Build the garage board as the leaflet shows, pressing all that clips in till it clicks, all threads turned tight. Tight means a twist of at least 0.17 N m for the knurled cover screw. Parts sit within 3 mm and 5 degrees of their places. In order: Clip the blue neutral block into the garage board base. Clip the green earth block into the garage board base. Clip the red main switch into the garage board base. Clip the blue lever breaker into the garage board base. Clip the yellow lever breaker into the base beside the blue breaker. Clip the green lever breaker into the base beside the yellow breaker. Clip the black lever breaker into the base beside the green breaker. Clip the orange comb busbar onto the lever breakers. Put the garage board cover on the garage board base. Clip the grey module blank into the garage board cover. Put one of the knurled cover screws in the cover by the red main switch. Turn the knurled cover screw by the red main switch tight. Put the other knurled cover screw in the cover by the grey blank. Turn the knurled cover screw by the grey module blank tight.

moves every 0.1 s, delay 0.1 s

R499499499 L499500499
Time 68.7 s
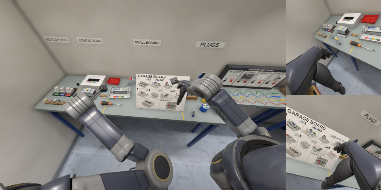C547 R554604347489599513526491596096t515488623i521606624m504606625r487607622l472604602e610598280 L437613322511599512582498443096t515512623i521394624m504394625r487393622l472396602e510595260

Re492510502
Re480525503
Re472532504
Re469531504
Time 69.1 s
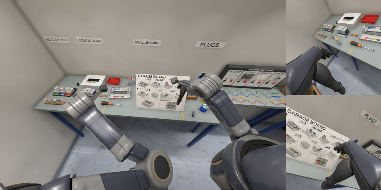C547 R554604347488599513526491596096t515488623i521606624m504606625r487607622l472604602e603606281 L437613322511599512582498443096t515512623i521394624m504394625r487393622l472396602e510595260

Re468528504
Re468524504
Re468521504
Re468518503
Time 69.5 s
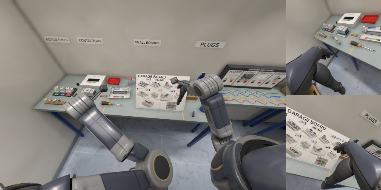C547 R554604347488599513526491596096t515488623i521606624m504606625r487607622l472604602e592615283 L437613322511599512582498443096t515512623i521394624m504394625r487393622l472396602e510595260

R498500498e469516503
Re474512503
hold
hold
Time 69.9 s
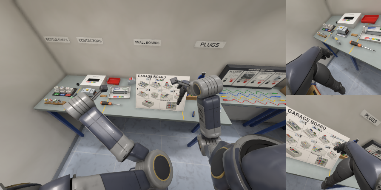C547 R554604347489599513526491596096t515488623i521606624m504606625r487607622l472604602e579622284 L438613322511599512582498443096t515512623i521394624m504394625r487393622l472396602e510595259

hold
L497494501501503502500
L493488505501506503500
R499499499 L489483508502510505500
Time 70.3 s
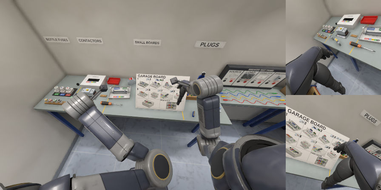C547 R554604347489599513526491596096t515488623i521606624m504606625r487607622l472604602e578622284 L437612323510599512580500440096t515512623i521394624m504394625r487393622l472396602e510595260

L486480509503513507500
L485480509503514507500
L485481508503515507500
L485483506504516507500
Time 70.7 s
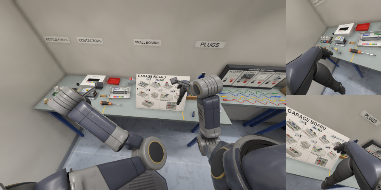C547 R554604347489599513526491596096t515488623i521606624m504606625r487607622l472604602e579622284 L431603327503599515567509426096t515512623i521394624m504394625r487393622l472396602e506593269

L485484504505516506500
L486487502506516506500
L486490500506516506500e484494522
L486493499506516505500e482493523
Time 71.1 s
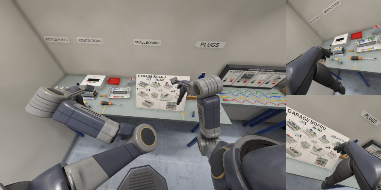C547 R554604347489599513526491596096t515488623i521606624m504606625r487607622l472604602e579622284 L424597329497597523542522412096t515512623i521394624m504394625r487393622l472396602e499590282

L487495498506516504500
L487497496506517504500
L487498495506517504500
L488499494506515504500
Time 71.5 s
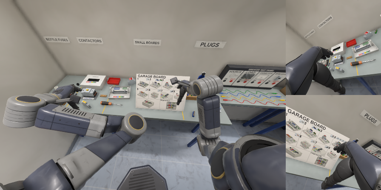C547 R554604347489599513526491596096t515488623i521606624m504606625r487607622l472604602e579622284 L419595329498595532517532407096t515512623i521394624m504394625r487393622l472396602e488589292

L489499495505513503500
L492499496504510502500
L494499497503507501500
L497499497502504501500
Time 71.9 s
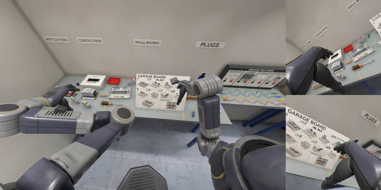C547 R554604347489599513526491596096t515488623i521606624m504606625r487607622l472604602e579622284 L416595328499592538502538408096t515512623i521394624m504394625r487393622l472396602e480589297

hold
hold
L500500499
hold
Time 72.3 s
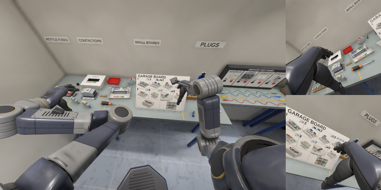C547 R554604347489599513526491596096t515488623i521606624m504606625r487607622l472604602e579622284 L415594328500592539500539408096t515512623i521394624m504394625r487393622l472396602e478588298

hold
hold
L499500498
Le500496501
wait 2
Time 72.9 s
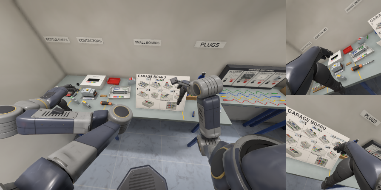C547 R554604347489599513526491596096t515488623i521606624m504606625r487607622l472604602e579622284 L415595328500592539500539408096t515512623i521394624m504394625r487393622l472396602e478588298

hold
Le496509497
Le492519494
Le491521493
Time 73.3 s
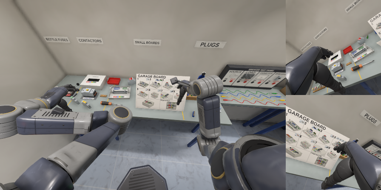C547 R554604347489599513526491596096t515488623i521606624m504606625r487607622l472604602e579622284 L415595328500592539500539408096t515512623i521394624m504394625r487393622l472396602e478589298

L500500499500500499500
hold
hold
hold
L499499499500500501500
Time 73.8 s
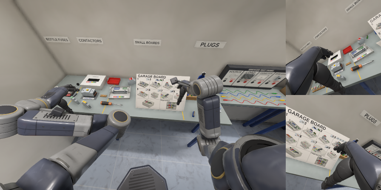C547 R554604347489599513526491596096t515488623i521606624m504606625r487607622l472604602e579622284 L415595328500592539500539408096t515512623i521394624m504394625r487393622l472396602e475594296

L497497499501500502500
L494494501502499503500e495505499
L492490503504499505500e493508498
L490487505505499507500e491510498
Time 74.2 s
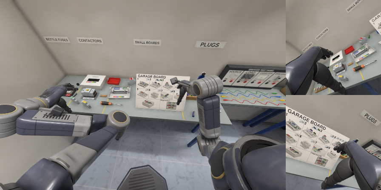C547 R554604347489599513526491596096t515488623i521606624m504606625r487607622l472604602e579622284 L413593329497591541500541409096t515512623i521394624m504394625r487393622l472396602e474595296

L488483506506499509500e488512497
L489479507507499510500e486515496
L490477509509500511500e485517494
L493475510510501513500e483519492
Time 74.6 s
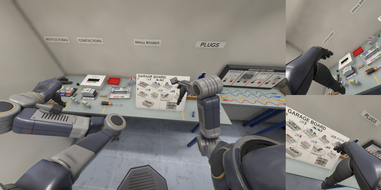C547 R554604347489599513526491596096t515488623i521606624m504606625r487607622l472604602e579622284 L408585332483585549494549413096t515512623i521394624m504394625r487393622l472396602e469600295

L497472511510502512500e481519491
L498469509510501511500e477517492
L496465505511500509500e472512496
L495463501511499507500e468508498
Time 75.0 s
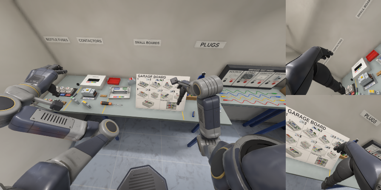C547 R554604347489599513526491596096t515488623i521606624m504606625r487607622l472604602e579622284 L406572337470573561483559421096t515512623i521394624m504394625r487393622l472396602e460608292

L495463499510499505500e465506498
L498465498510500505500e463505496
L502469498509502506500e462505493
L505473498507502506500e461505490
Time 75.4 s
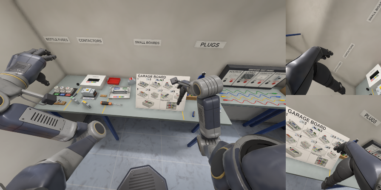C547 R554604347489599513526491596096t515488623i521606624m504606625r487607622l472604602e579622284 L405555338464560571478568430096t515512623i521394624m504394625r487393622l472396602e445610291

L508479499505503505500e461504486
L511486500503504503500e461504483
L510491500501504502500e461503481
L509497499499503501500e462501478
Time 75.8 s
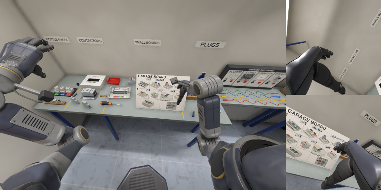C547 R554604347489599513526491596096t515488623i521606624m504606625r487607622l472604602e579622284 L409547339463554576471571436096t515512623i521394624m504394625r487393622l472396602e428612286

L508503499498503500500e463501475
L508510500496503498500e465501472
L507517500494503497500e468500470
L506522499493502496500e471499468
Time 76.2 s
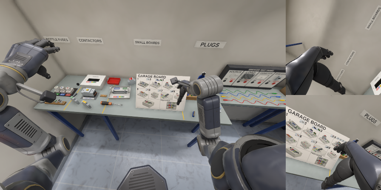C547 R554604347489599513526491596096t515488623i521606624m504606625r487607622l472604602e579622284 L412550339467558574469568433096t515512623i521394624m504394625r487393622l472396602e411612275

L505526498492502494500e474498466
L504530497490501493500e478498466
L503533495489500492500e481498467
L502534494490500491500e484498467
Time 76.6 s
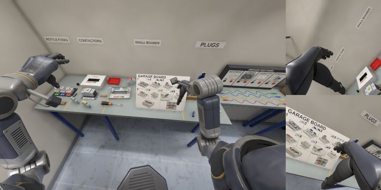C547 R554604347489599513526491596096t515488623i521606624m504606625r487607622l472604602e579622284 L415563338474571566474560425096t515512623i521394624m504394625r487393622l472396602e400611261

L501533493490499490500e487498468
L500533491490499490500e490497470
L500531490490498490500e492498472
L500528490491497490500e494497475
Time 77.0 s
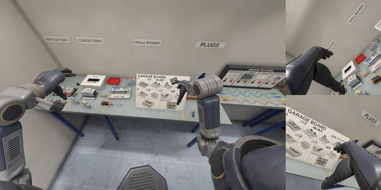C547 R554604347489599513526491596096t515488623i521606624m504606625r487607622l472604602e579622284 L415580334486584552485550415096t515512623i521394624m504394625r487393622l472396602e393610243

L499525490492497490500e495497477
L499522490493497491500e496498479
L499519491494497492500e498498483
L500515492495497494500e498498486
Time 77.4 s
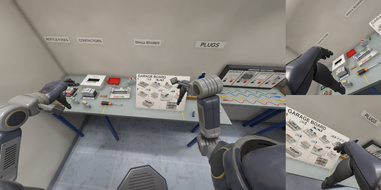C547 R554604347489599513526491596096t515488623i521606624m504606625r487607622l472604602e579622284 L415590331495590543494543410096t515512623i521394624m504394625r487393622l472396602e392610236

L501512494497498495500e499498490
L501508495498499497500e500499493
L500504497498499498500e500499497
Le499499500
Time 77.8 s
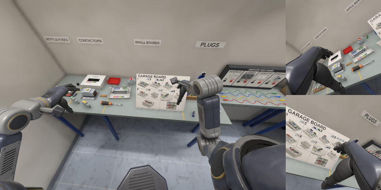C547 R554604347489599513526490596096t515488623i521606624m504606625r487607622l472604602e579622284 L415595328500592539500539408096t515512623i521394624m504394625r487393622l472396602e392609230

hold
hold
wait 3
L501498498
hold
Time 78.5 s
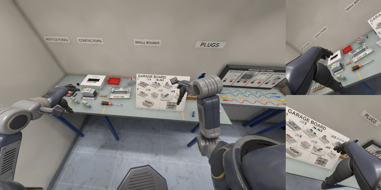C547 R554604347489599513526490596096t515488623i521606624m504606625r487607622l472604602e579622284 L415595328500592538500538408096t515512623i521394624m504394625r487393622l472396602e392609230

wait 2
Rm500499500
Ri498500500m500485500r500492501l500499501
Ri496500500m500453485r500462496l502480507
Ri495500500m501445465r502437471l505448498
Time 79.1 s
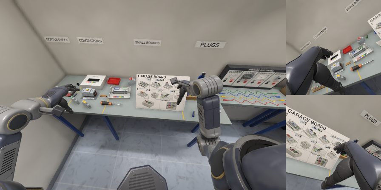C547 R554604347489599513526491596096t515488623i520606624m504596625r487601622l472603603e579622284 L415595328500592538500538408096t515512623i521394624m504394625r487393622l472396602e392609230

Rm502458453r502447450l507438471
Ri498500500m502482464r502474452l505459452
Rm501495483l502486462
Rm501499495r501500491l500500483
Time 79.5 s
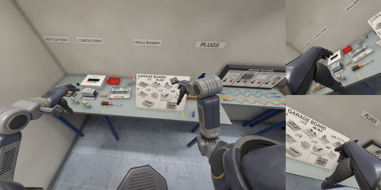C547 R554604347489599513526491596071t515488623i516605624m506544577r489540572l479538570e579622284 L415595328500592538500538408096t515512623i521394624m504394625r487393622l472396602e392609230

hold
R505503500501500499500t500508501i500492501m500500499r500500498l501501497
R512509501503502498500t500512501i500489501
R522517503505503496500t500510501
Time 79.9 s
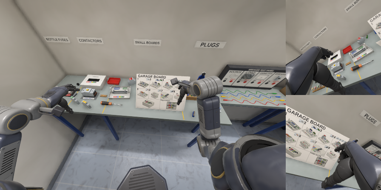C547 R557606347491598515527488595061t515495624i516598625m506543574r490540566l479539560e579624281 L415595328500592538500538408096t515512623i521394624m504394625r487393622l472396602e392609230

R531524504507504494500t500506500i500494500
R538529506507506494500t500505501i500493501
R541532507507506494500t500517501i500483501m500500498r500501498l500500498
R542533508505505495500t500501500i499500500m500501500r500501500l500500501
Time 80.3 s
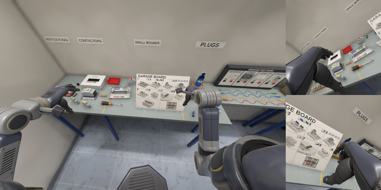C547 R572618351500597525533477592045t515505625i516587626m506544574r490540565l479539559e570632263 L415595328500592538500538408096t515512623i521394624m504394625r487393622l472396602e392609231

R543533508502505498500m500500501r500500501l500500501
R544533509499504502500t500493499m500500501
R545532510495504505500
R546532510492503507500
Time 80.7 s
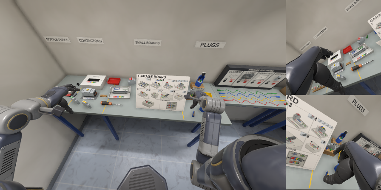C547 R591633355500598522539480590050t515503624i515591625m506544574r490540566l479539560e568633259 L415595328500592538500538408096t515512623i521394624m504394625r487393622l472396602e392609231

R545533510490502509500
R538537509490502509500
R529543506492502507500e517493507
R518546503495501504500
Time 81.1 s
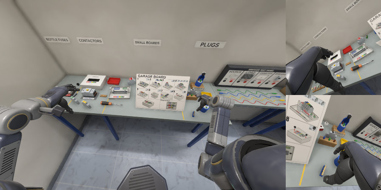C547 R606647359489599509543496590050t515503624i515591625m506544574r490540566l479539560e576630264 L415595328500592538500538408096t515512623i521394624m504394625r487393622l472396602e391609230

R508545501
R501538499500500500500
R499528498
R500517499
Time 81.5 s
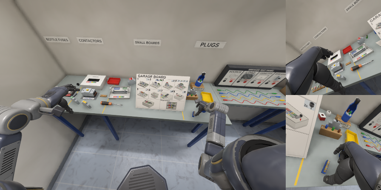C547 R609665359486599506543500590050t515503624i515591625m506544574r490540566l479539560e576630263 L415595328500592538500538408096t515512623i521394624m504394625r487393622l472396602e392609230

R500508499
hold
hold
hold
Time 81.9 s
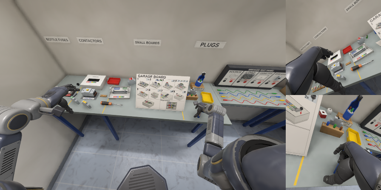C547 R609669359487599506543500590050t515503624i515591625m506544574r490540566l479539560e575631262 L415595328500592538500538408096t515512623i521394624m504394625r487393622l472396602e392609230

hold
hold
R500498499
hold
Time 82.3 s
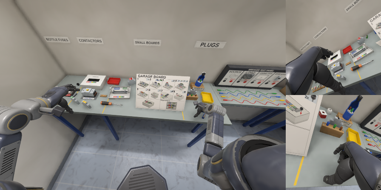C547 R609669359487599506543500590050t515503624i515591625m506544574r490540566l479539560e575631262 L415595328500592538500538408096t515512623i521394624m504394625r487393622l472396602e392609231

hold
hold
R500492499t500505500i501495500
R500483499
R500473499t500505500i500495500
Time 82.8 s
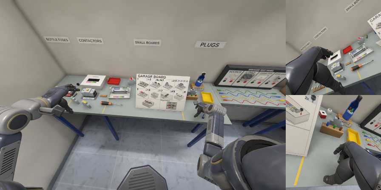C547 R609667359487599506543500590049t515503624i515590625m506544574r490540566l479539560e575631262 L415595328500592538500538408096t515512623i521394624m504394625r487393622l472396602e392609230

R499467500500500501500t500501500
R496463506501498502500t500513500i500486500m500500499r500500498l500500499
R493463514501496503500t500502500i500498500m500499500r500500499
R490474521502494505500t500513499i501487499m500500499r500500499e520488518
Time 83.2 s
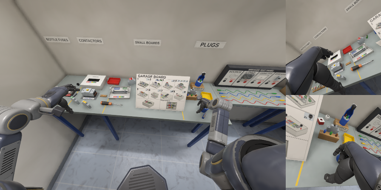C547 R609654361486599507542500591039t515510625i515583625m506544574r490540566l479539560e578629265 L415595328500592538500538408096t515512623i521394624m504394625r487393622l472396602e392609231

R488486524502493506500t500496500i500505500m500500501r500500501l501500500e517488517
R490494520502495505500i500505500
R493498514502496504500
R496499506
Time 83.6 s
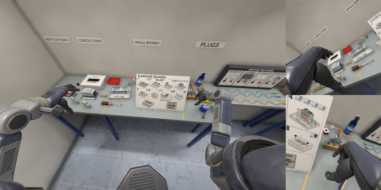C547 R603646371477597508533500594036t515512625i515582625m506543575r490540566l479539559e585624273 L415595328500592538500538408096t515512623i521394624m504394625r487393622l472396602e391609230

hold
R500499499
R500500499
hold
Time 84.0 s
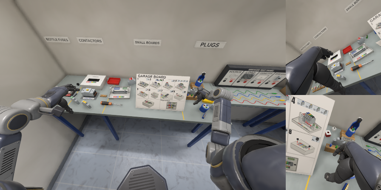C547 R603646372476597508532500595038t515510625i515584625m506543575r490540566l479539559e585624274 L415595328500592538500538408096t515512623i521394624m504394625r487393622l472396602e392609230

hold
B502502497
B506507487
B513514473
B520521459
